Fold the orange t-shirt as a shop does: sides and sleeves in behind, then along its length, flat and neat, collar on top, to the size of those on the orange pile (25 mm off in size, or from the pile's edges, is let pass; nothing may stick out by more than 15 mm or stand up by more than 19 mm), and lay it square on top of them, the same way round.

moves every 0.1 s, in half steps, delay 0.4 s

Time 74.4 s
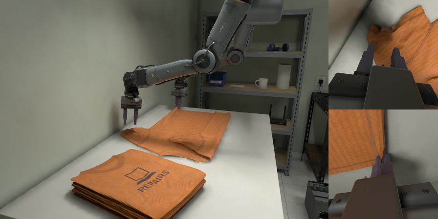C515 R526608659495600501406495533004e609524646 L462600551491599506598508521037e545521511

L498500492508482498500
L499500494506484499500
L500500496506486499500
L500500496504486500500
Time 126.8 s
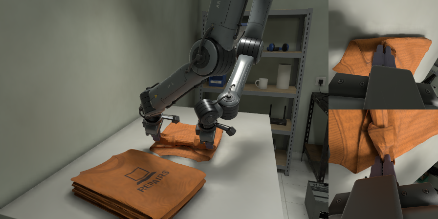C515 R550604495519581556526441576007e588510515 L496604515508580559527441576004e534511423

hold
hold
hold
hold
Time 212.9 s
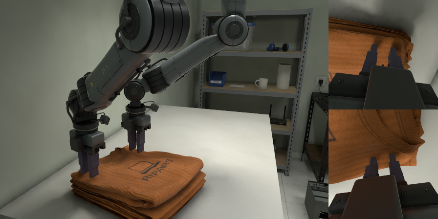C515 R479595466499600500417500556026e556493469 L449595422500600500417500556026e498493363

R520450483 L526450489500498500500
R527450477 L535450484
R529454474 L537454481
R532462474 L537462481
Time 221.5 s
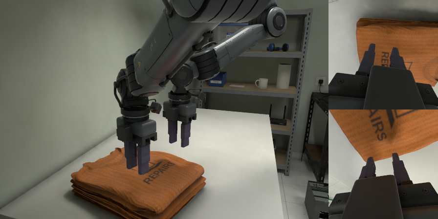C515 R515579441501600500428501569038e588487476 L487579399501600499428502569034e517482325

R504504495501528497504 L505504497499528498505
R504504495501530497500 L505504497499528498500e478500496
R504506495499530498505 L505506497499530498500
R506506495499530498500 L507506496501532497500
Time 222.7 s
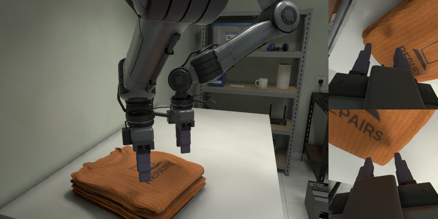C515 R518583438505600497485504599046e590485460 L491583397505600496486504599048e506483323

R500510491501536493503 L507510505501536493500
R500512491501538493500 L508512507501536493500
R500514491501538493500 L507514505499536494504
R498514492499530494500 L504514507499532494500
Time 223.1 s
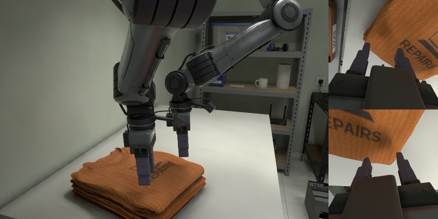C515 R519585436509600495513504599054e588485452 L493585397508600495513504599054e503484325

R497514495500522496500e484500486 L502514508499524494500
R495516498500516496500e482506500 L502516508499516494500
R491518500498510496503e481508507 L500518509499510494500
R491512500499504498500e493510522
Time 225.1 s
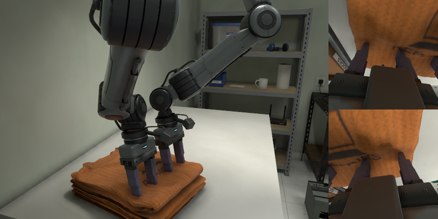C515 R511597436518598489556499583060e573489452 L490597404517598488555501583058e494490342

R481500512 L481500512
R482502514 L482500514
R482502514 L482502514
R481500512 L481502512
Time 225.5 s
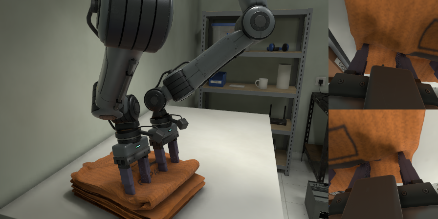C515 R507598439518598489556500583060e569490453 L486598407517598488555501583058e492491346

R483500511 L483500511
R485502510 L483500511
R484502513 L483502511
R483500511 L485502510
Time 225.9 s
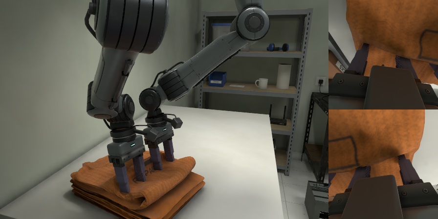C515 R503598442518598489556500583060e566491454 L482598410517598488555501583058e490492349

R485500510 L485500510
R487500509 L485500510
R487500509 L487500509
R488500511 L488500508
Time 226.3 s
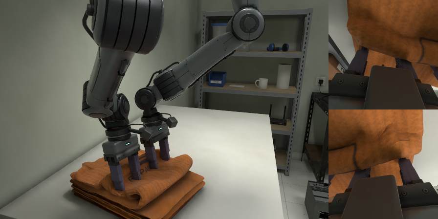C515 R500598444518598489556500583060e563491454 L478598412517598488555501583058e489492352

R488502508 L488500506
R488500508 L488500506
R488500508 L488502506
R490500507 L490502507
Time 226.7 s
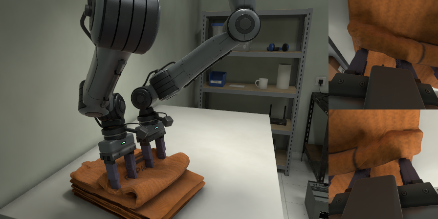C515 R497598446518598489556500583060e560491455 L476598414517598488555501583058e487492355

R491500505 L490500507
R493500504 L494500505
R495500503 L495500503
hold
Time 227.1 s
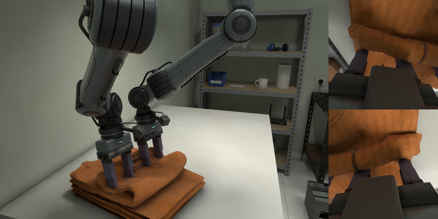C515 R495598448518598489556500583060e558492456 L473598416517598488555501583058e486492356

R498500501
hold
hold
hold
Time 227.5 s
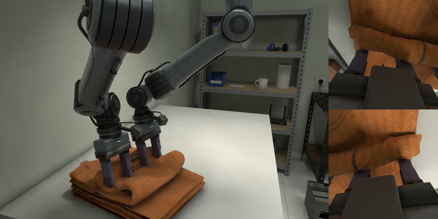C515 R493598448518598489556500583060e557492456 L472598417517598488555501583058e485492358

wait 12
R502500499 L502500499
R504500498 L504500498
R505500497 L505500497500502500500
R507500496 L507500496
R508502494 L508502494
R510502493 L512502492
R512500492 L512500492e499498489
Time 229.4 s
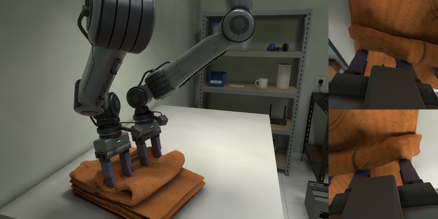C515 R494598448518598489556500583060e557492456 L472598416517598488555501583058e486492357

R512500494501500502500 L512500492
R512500494 L510500493
R512500494 L513502491
R513502491 L513502491
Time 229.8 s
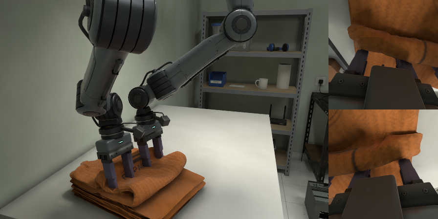C515 R495598447518598489556500583060e558492455 L474598415517598488556501583058e487492356

R512502492 L512500492
R512500494 L512500494
R511500494 L512500492
R510500493 L510500493502500499500
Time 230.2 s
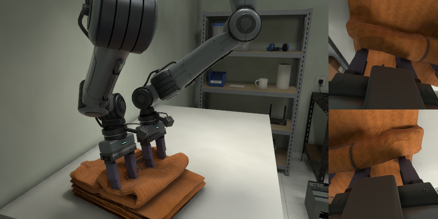C515 R498598446517598489556500583060e561491455 L476598414517598488556501583058e487492354

R508500494498500501500 L506500495
R507500496 L507502496
R505502497
L504500498
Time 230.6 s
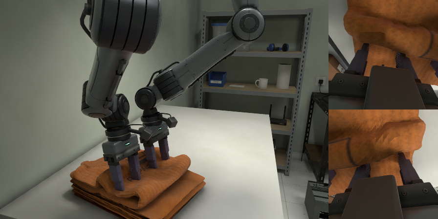C515 R500598444517598489556500583060e563491454 L479598412517598488556500583058e488492352

hold
hold
hold
hold
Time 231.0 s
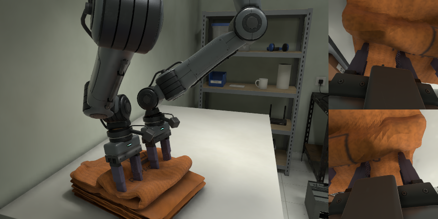C515 R501598443516598488556501583060e565491454 L480598411517598489556500583058e489491350

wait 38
R504500498 L503502496
R505500497 L504502495
R506500495 L506500495
R508500494 L509500495
R510502493 L510502493
R512502494 L510502493
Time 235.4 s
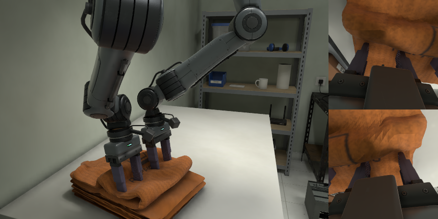C515 R502598443516598488556501583060e565491454 L480598411517598489556500583058e489491350

R512500492 L510500493
R512500492 L512500492
R512502492 L513502491
R513502491 L513502491
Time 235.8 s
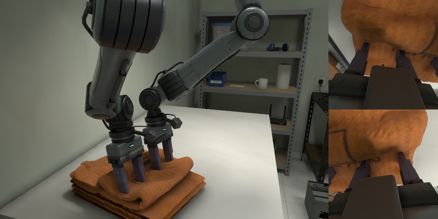C515 R503598442516598488556500583060e566490453 L482598410517598489556500583058e490491349

R513500491 L513502491
R513500491501500497500 L513502491
R512502492e507500505 L512502492
R510502493 L510502493
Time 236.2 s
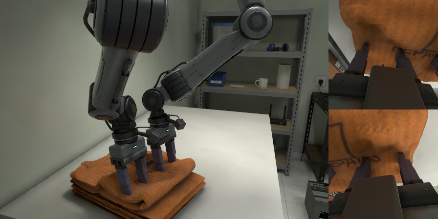C515 R506598440516598488556501583060e568490453 L484598408517598489556500583058e491491347

R511500494 L510502493497500499500
R511500494 L508500494
R509502495 L506500495
R507502496 L506502495
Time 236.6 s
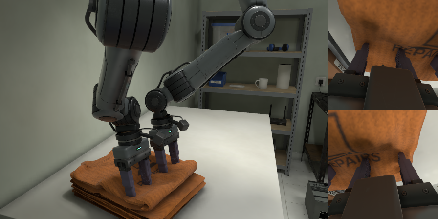C515 R508599438517598489556500583060e570490453 L487599406517598489556500583058e492491345

hold
R502500499
hold
hold
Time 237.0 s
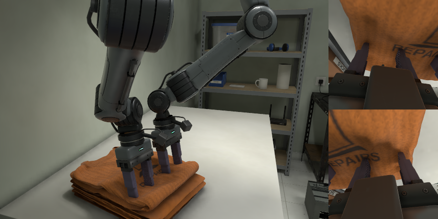C515 R510599437517598489556500583060e571490453 L489599405517598488556500583058e493491344

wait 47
R502500499 L502500499
R504500498 L504500498
R507502496 L506500495
R508502494 L508500494
R508502494 L508502494
R506502495 L507502496
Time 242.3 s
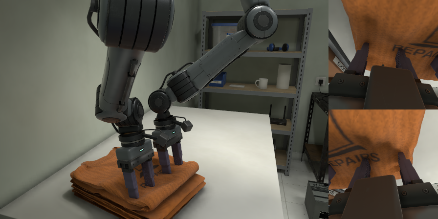C515 R511599437517598489556500583060e572490453 L489599405517598488556500583058e493491344

R508502494498500501500 L509500495502498499500
R510500493 L508500494
R508500494 L510502493500500500500
R507502496 L507502496
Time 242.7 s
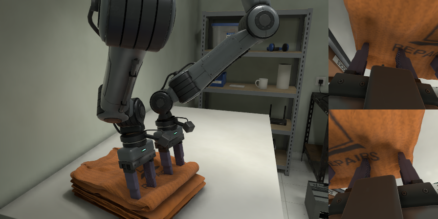C515 R512599436517598489556500583060e572489452 L490599404517598488556500583058e493491343

R507502496 L505500497
L504500495
R504500498
hold
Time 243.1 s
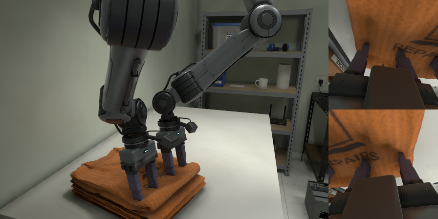C515 R514599435517598488556501583060e574489452 L492599403518598489555500583058e494490341

hold
hold
hold
hold
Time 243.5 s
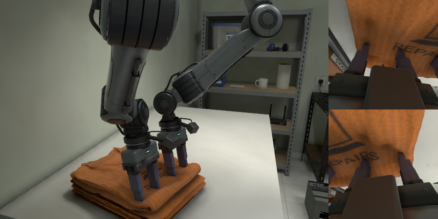C515 R514599434517598488556501583060e574489452 L493599402517598489556500583058e494490341

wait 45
R500496500 L502496499
R500492500 L500492500501500502503
R500490500501500502500 L500490500
R500486500 L500488500501500502500
R498484501504500503500 L500484500502500504500
R498484501504500503500 L500484500502500504500
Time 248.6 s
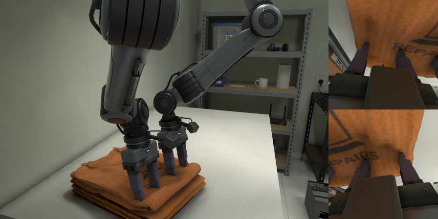C515 R514598434517598488556501583060e575489452 L493598402517598489556500583058e494490341

R500484500502500504500 L500484500502500504500
R500484500502500504503 L500484500502500504500
R502486499505500504500 L501484497503500505500
R504486498505500506500 L503484496504500507500
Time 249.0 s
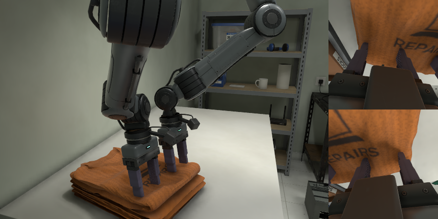C515 R514595434515598490556500583060e577488453 L493595402515598490556500583061e495489338

R511486494505500506500 L509486491505502506503
R516486492506500508500 L514488488506502508500
R519492488505500509500 L517494485506500508500
R520500487505500509500 L518500486506500508500e477486478
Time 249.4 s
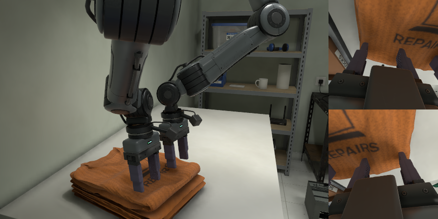C515 R514592434512599492556500583063e580488454 L493592402511599492556501583061e495488334

R520508487506500508500 L519506488505500509500e477490485
R519512485505500506500 L516512487505500509500
R515514490503500505500 L513516491505500504500
R509516495503500505500 L508516494504500503500
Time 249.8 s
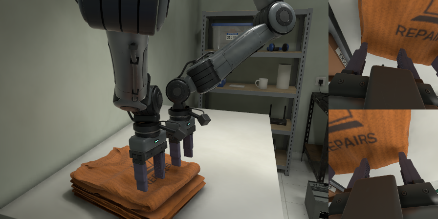C515 R518590432506600496556500583063e585487457 L496590399506600496556500583064e492485328

R502518499 L504516498
R499516498 L500516500501500502500
R498516501 L500516500
R500516500 L500516500
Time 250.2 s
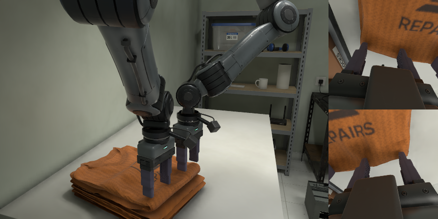C515 R522592430501600499556500583063e588486457 L499593397501600499556500583064e488484325

R501516497 L501516502
R502514499 L501516502
R501514502 L500514500
R501514502 L499512498
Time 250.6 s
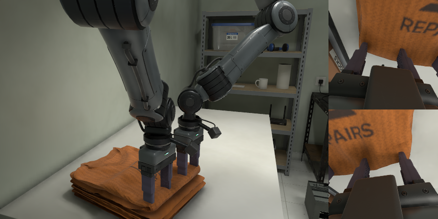C515 R522596430500600500556500583063e586486456 L499596397500600500556500583064e488484327

R500512500 L500510500
R500508500 L503510501
R498504501
L500502500
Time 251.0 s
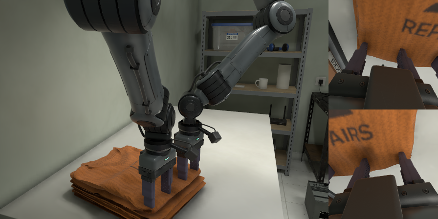C515 R522599429500600500556500583063e585487455 L499599397500600500556500583064e489485329

R500502500
hold
hold
hold
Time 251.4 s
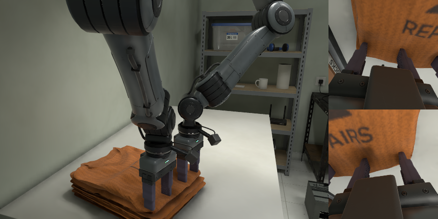C515 R522601429500600500556500583063e584487455 L500601397500600500556500583064e489486330

R502502499 L502502499
R504502498 L503502496
R505502497 L504502495
R505502497 L504502495
R505502497 L507502496
R505502497 L507502496
R506502495 L506502495
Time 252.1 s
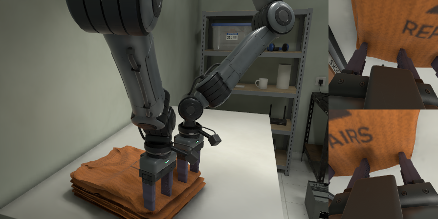C515 R522601429500600500556500583063e584487455 L500601397500600500556500583064e489486330

L504502495
R504502495500498500500 L505502497499498498500
R505502497 L504502498
hold
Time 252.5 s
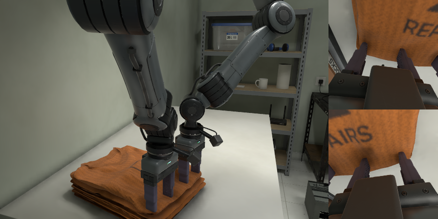C515 R523601429500600500556500583063e584487454 L501601396500600500556500583064e490486329

hold
L502500499
hold
hold
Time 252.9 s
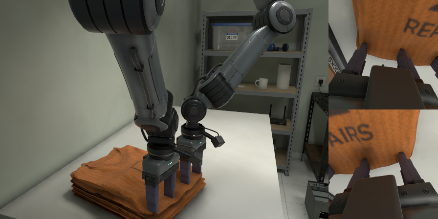C515 R524601428500600500555500583063e584487454 L502601395500600500555500583064e490486329

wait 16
R502496499 L502496499
R502490499 L502492499
R502488499 L500488500
R500486500 L500484500
R500482500500502500500 L500482500
R500478500 L500480500500502500500
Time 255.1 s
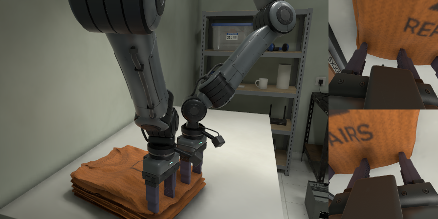C515 R524601428500600500555500583063e585486454 L502601395500600500555500583064e490485329

R501476502 L500476500
R498474501e512498514 L500474500
R498470501 L498470501e489492488
R494466505 L493466504
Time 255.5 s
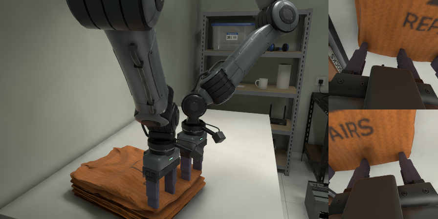C515 R524598428500600500556500583063e587486455 L502598395500600500555500583064e490485327

R481462512 L481462515501500502500
R470460520 L472460519
R458460528 L460462527
R455466530 L457466529
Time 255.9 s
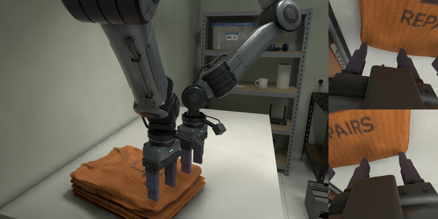C515 R524592428500600500556500583063e590485457 L502592395500600500556500583064e488483324

R455478530 L458478531
R458488528 L458488528
R458494528 L459494526
R460496527 L460496527
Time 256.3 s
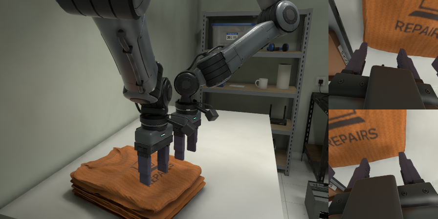C515 R518583432500600500556500583063e589486461 L496583399500600500556500583064e488482322

R462496526 L462496526
R465498525 L463498524
R468500521 L466498522
R472500519 L471498522
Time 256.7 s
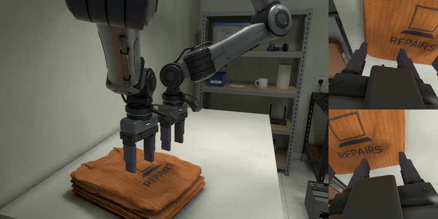C515 R509579438500600500556500583063e585488463 L487580405500600500556500583064e490484326

R475498517 L475500517
R481498515 L482500514
R490500507 L488500508
hold
